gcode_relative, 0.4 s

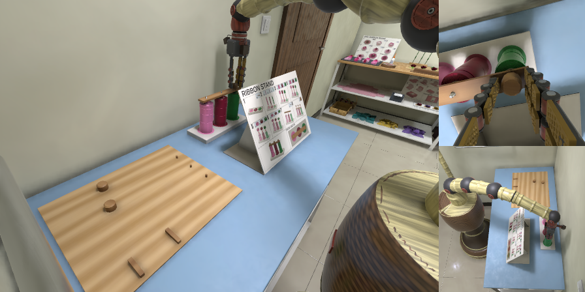R 753 -422 977, -1 0 -100, -30 -95 0, 38. Base. Camera 288 416 1262, 44 -70 -55, -83 -56 5

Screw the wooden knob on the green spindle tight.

G91 G1 X-0.4 Y0.6 Z0.5 A0.1 B-0.3 C43.9 S37.6
